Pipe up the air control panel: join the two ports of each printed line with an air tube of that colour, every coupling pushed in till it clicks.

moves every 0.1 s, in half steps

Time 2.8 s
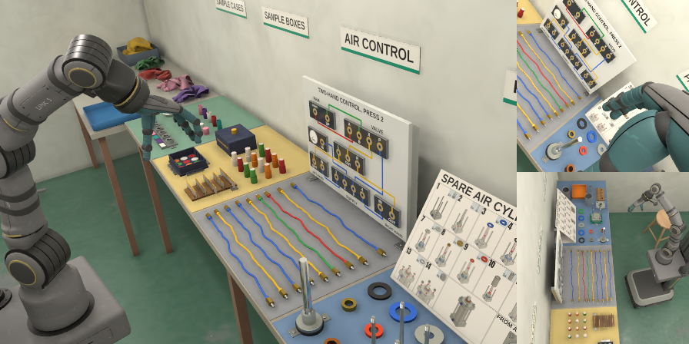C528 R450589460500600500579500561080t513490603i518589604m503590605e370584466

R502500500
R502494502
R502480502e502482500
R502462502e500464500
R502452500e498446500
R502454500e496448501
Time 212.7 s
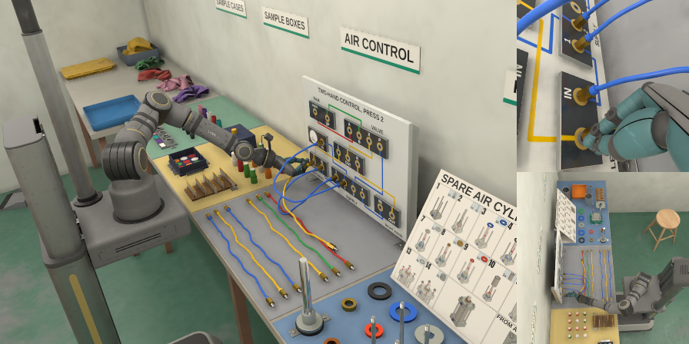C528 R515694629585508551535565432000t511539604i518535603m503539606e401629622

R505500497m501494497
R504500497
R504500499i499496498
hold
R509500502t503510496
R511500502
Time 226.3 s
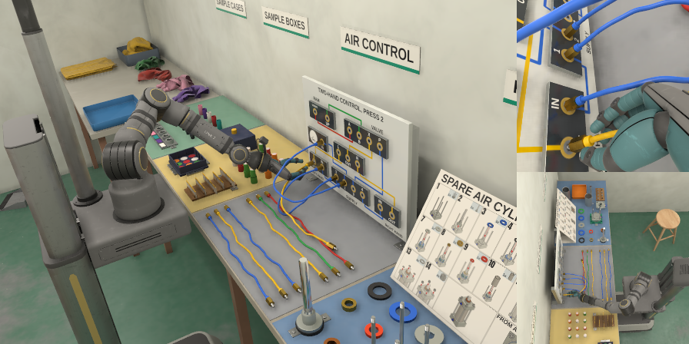C528 R511695625585508551535565432015t513525604i518554605m503552605e400626621

R503500495
Rm500501500
Rm500501501
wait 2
R502502498t500504500i500496500m500496500
Rt500505500m500495500
Rt500505500i500495500
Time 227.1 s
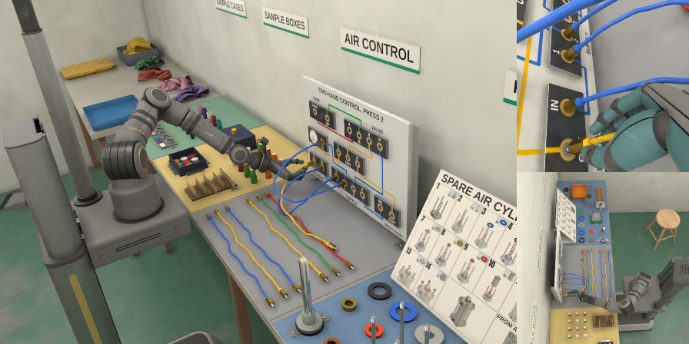C528 R511695625586508551535565432010t513528605i518551605m503550606e401626621

Rt500503499i500498499m500498499
Rt501511496i500493498m500496498
Rt500503499i500498499m500498499
R502500500t501511496i499493498m500495498
R504498501t502518492i499489495m500493497
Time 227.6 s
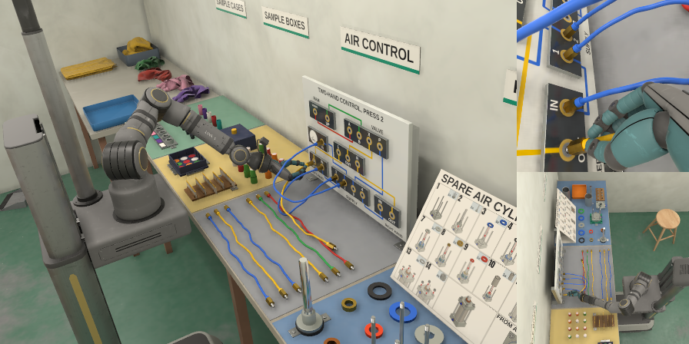C528 R511695625585508551535565432000t513534603i518546604m503547605e401626621

R505496503t503521490i499486494m501492497
R507496503m501493497
R509496504t502517492i499489495
R511498504t502513494i499493497m500495498
R513498505t501508497i500496499m500497499
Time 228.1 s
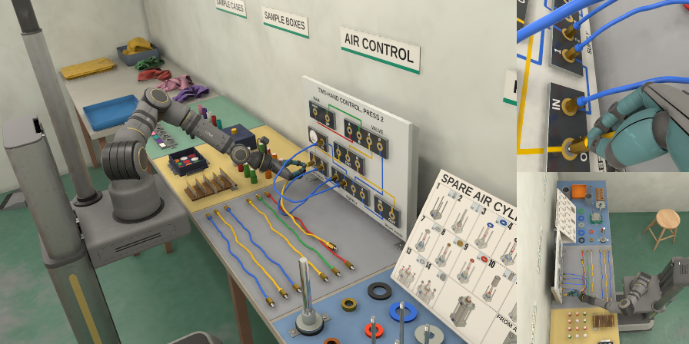C528 R511695625586508551535565432000t513537602i517542603m504545604e401626621

R514498507t501505499i500498500
Rt501502500i500500501m500499500
R514500507t501501500i500501501
Rt501500500i500502501
Ri500503501
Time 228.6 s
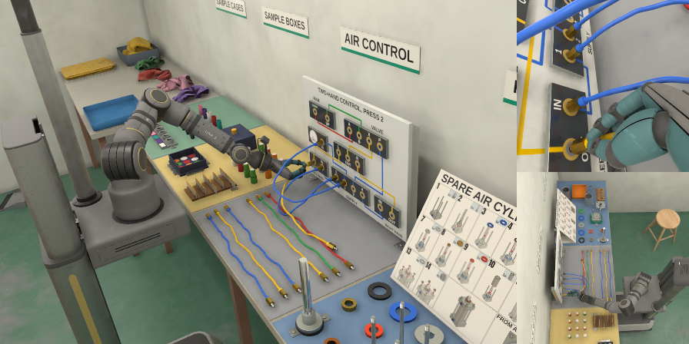C528 R512694625586508551534565432000t511535603i517542603m503544604e401627621

Rt501500500
Ri500504502m500501501
R514500507t501499501i500505502
R516498509t501498501
R519498510
R521498512t501498500i501507502m500504501
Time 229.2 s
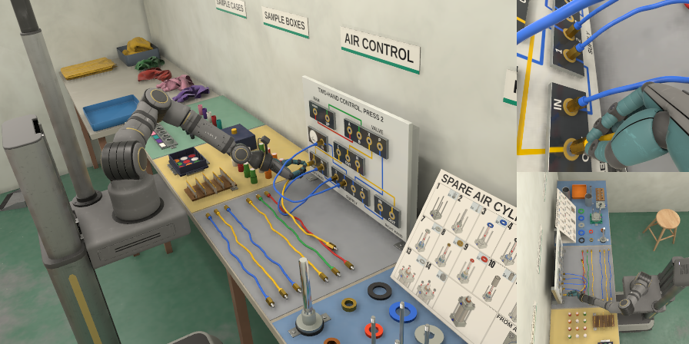C528 R512694626586508551534565432000t511532604i517541603m503543604e401627621

R521498512i501509503m500506502
Ri501510504
Ri501511505m500507503
Ri501512504m500506502
R504502499500500500500i501513504m501507502
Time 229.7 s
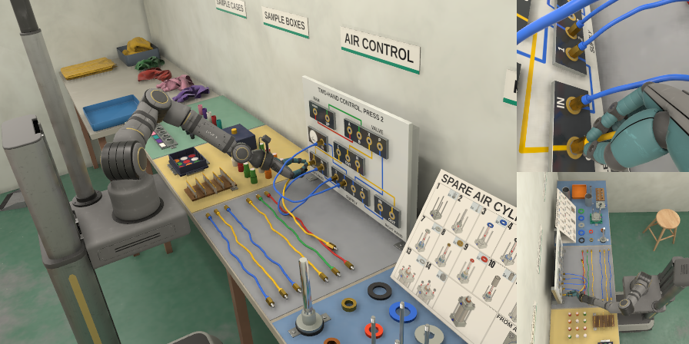C528 R513694626586508551534565432000t512531604i518542603m503545604e402627621

Ri501514504m501507502
Ri501514504m500507503
Ri500514504
Ri500514504
Ri500514504m500504502
R512506499i501514503
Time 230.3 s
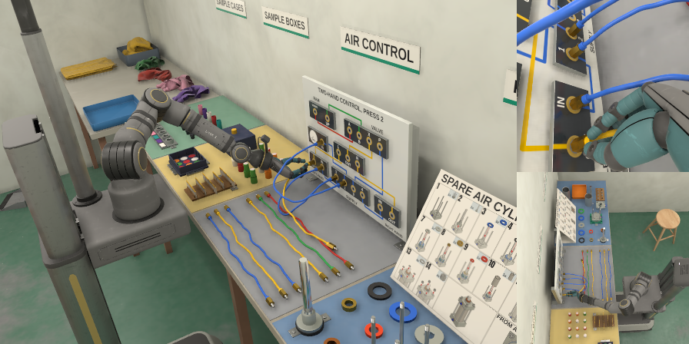C528 R512694626586508551535565432004t512531604i517546605m504549606e401627621

R515506503m500503501
R519506504m500502501
R522506508i501516503
R524506509
Ri501517504
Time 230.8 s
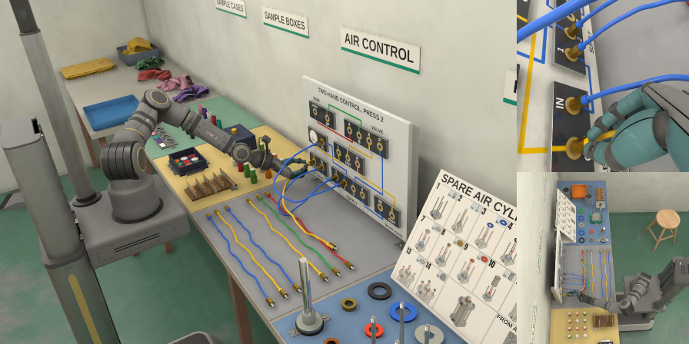C528 R513694626586508550534565432002t512531604i517544604m504547605e402628621

Ri501519504
R523504512
Ri501521504
Ri501522505
Ri501523505m500505503
hold
R522504510t500495500i501529503m500510502
R516504507t500491500i501536502m500516502
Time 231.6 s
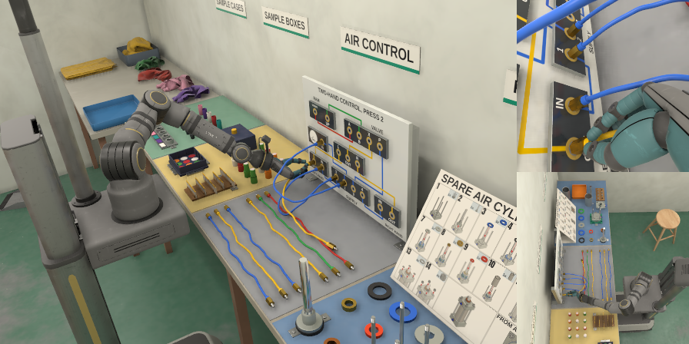C528 R513694626586508550534565432003t512530604i517544604m503547605e402628622

R511504504i501538501m500518502
R506506501i501538501m500517502
R499502494i500507499m500505500
R486496491i499483500m500495499
R486498493i499478500m500492499
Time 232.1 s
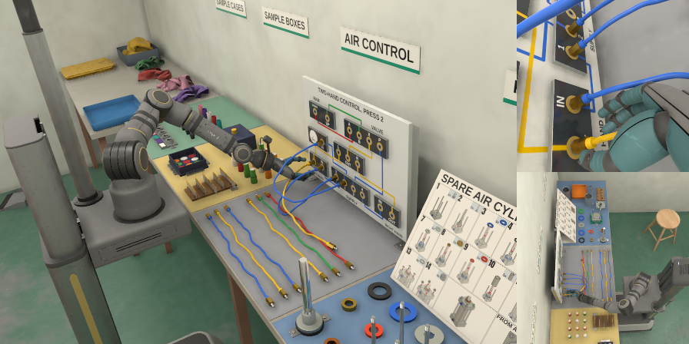C528 R513695626586508551534565432034t512522604i518573606m503563606e402627621

R488500492i500484499
Ri500492499
R495500495
hold
R500500498
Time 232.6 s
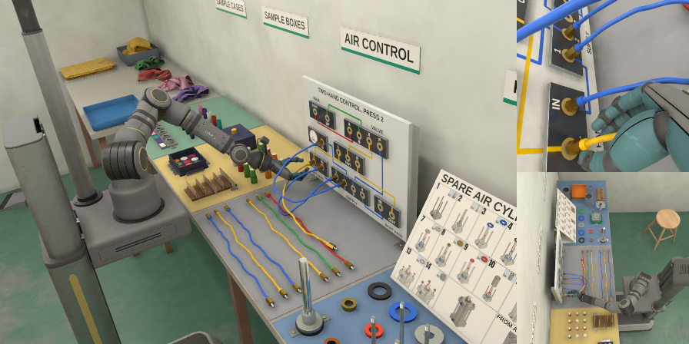C528 R511695625586508551534565432022t512522604i518557605m503557606e401626621

Rm500499499
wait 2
R491490494494500509500
R474476485486500521500
R456460475477496536500
R443454463468492543500
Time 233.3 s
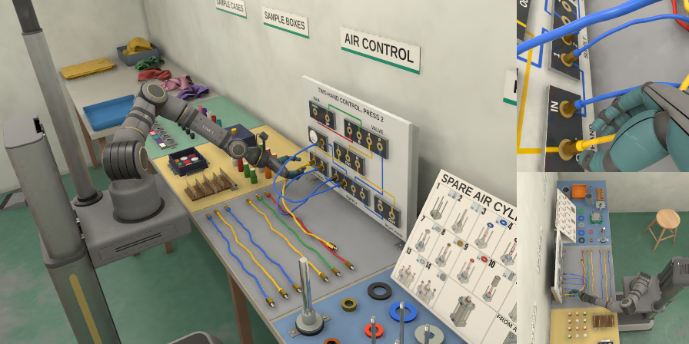C528 R508692624584519550529563428022t512522604i518557605m503557605e399620620

R438456456460484545500
R438466450454476542500
R444474446451466537500
R450482447450460533500
R452486447451456529500
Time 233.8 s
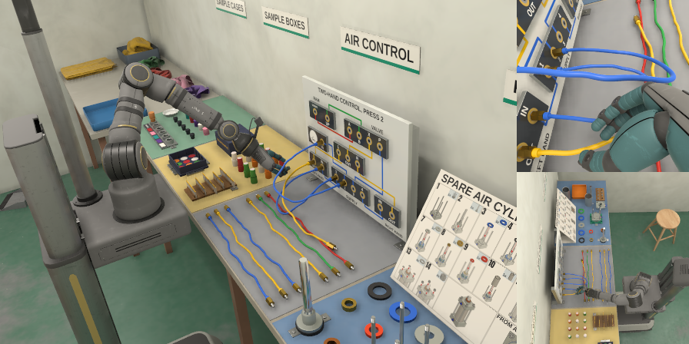C528 R495686614565556551527546415022t512522604i518557605m503556605e395601610

R454488448450456527500
R454490448452454526500
R456490448452454526500
R455490450452454526500
R455490450452454526500
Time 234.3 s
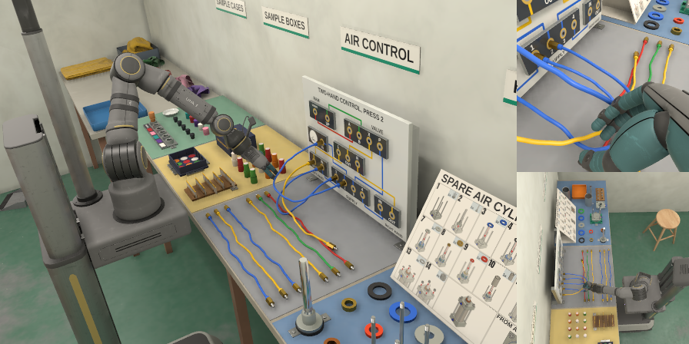C528 R485685604536583543549523416022t512522604i518557605m503556605e393592602

R455490452452454526500
R455492452450456527500
R456492454452456524500e484478473
R456494456454458524500e482482475
R461494461459462521500
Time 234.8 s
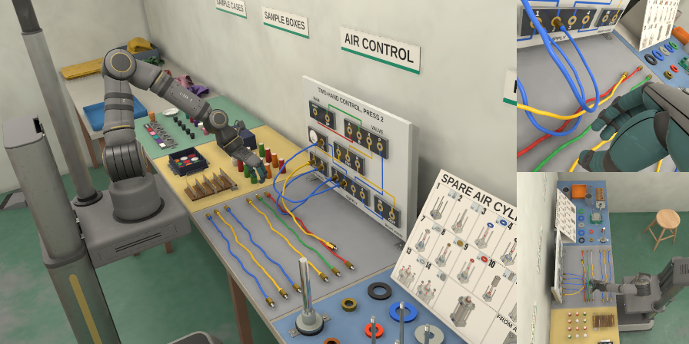C528 R475684593510598520571507430022t512522604i518557605m503556605e389587596

R468496466467468519500
R479496478478478513500
hold
R497500496495496503500
hold
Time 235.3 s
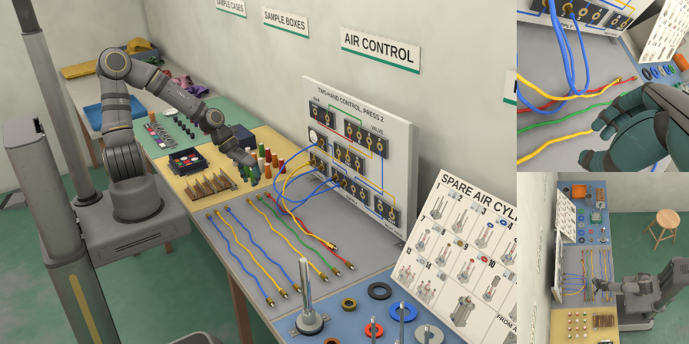C528 R470683588500600505581503441022t512522604i518557605m503556605e387585593

R502500500
hold
B500498500
B500489500
B500474500
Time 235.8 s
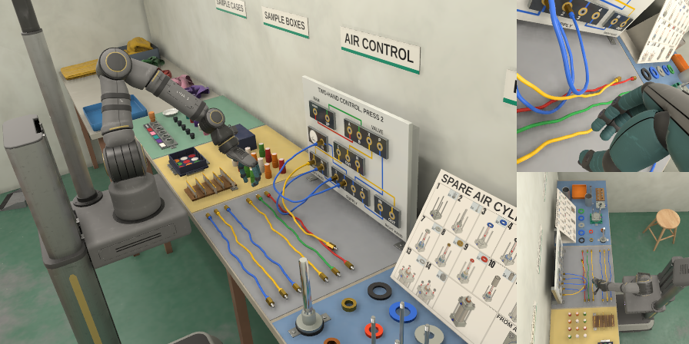C528 R470683588500600504581503441022t512522604i518557605m503556605e388586593

B501458500
B501446499
B501440499
B501440499
B501445500
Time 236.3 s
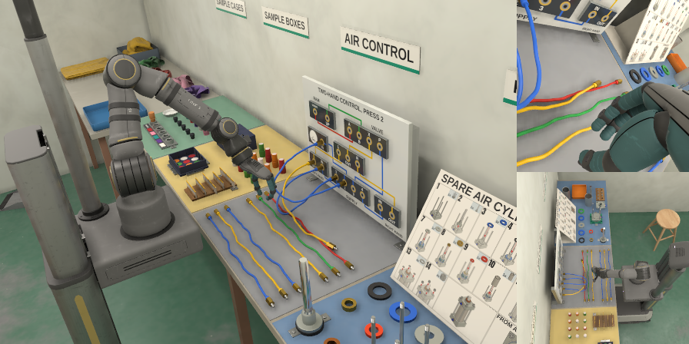C528 R482683564499600504580503441022t512522604i518557605m503556605e400586570

B501456500
B500472500
hold
hold
hold
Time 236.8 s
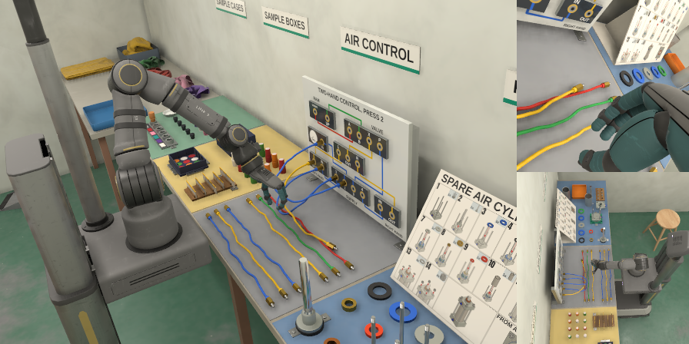C528 R488683554499600504580503441022t512522604i518557605m503556605e406586559

hold
hold
hold
hold
R512500479500484500500
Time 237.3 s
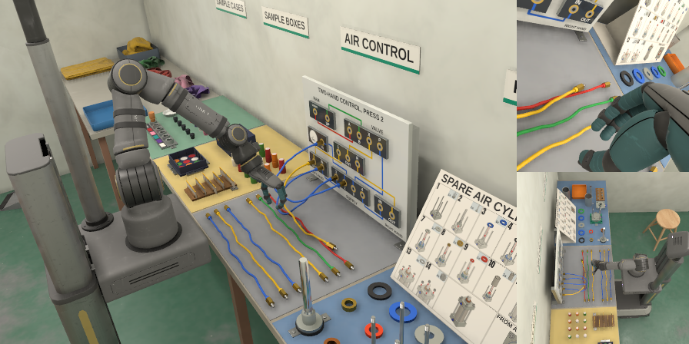C528 R488683554499600504580503441022t512522604i518557605m503556605e406586559

R523502456498468498500
R536504429498448498500
R541504416496438499500
R542506420496438499500
R541506434498442498500
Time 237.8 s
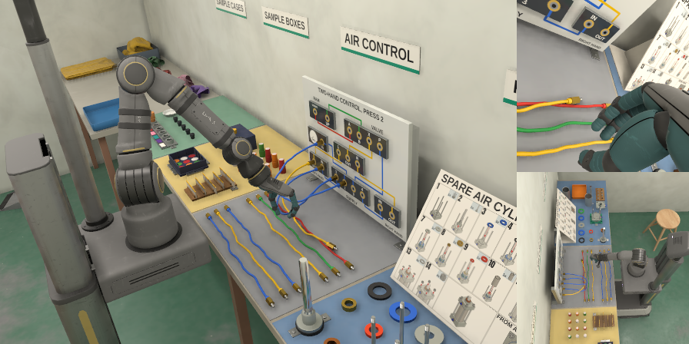C528 R494684542499600502595502469022t512522604i518557605m503556605e414581549

R542508446498448498500
R545506460500454498500
R549506469499458496500e556500437
R550506475500460498500e553506458
R556510484500456498500e559516479
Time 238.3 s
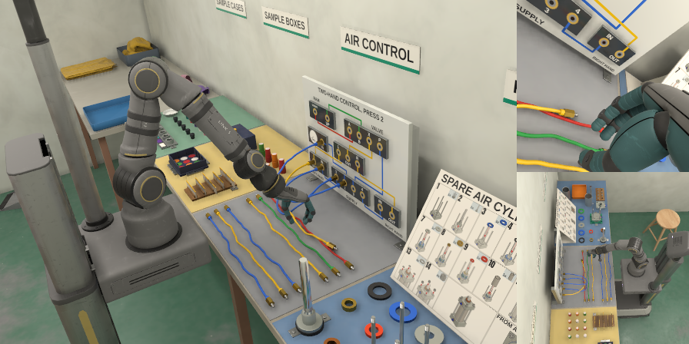C528 R504686533500600500600500505022t512522604i518557605m503556605e427579535

R574520495500446500500
R593528505500436500500
R607534514500432500500
R607536520500434500500
R594532521500442500500
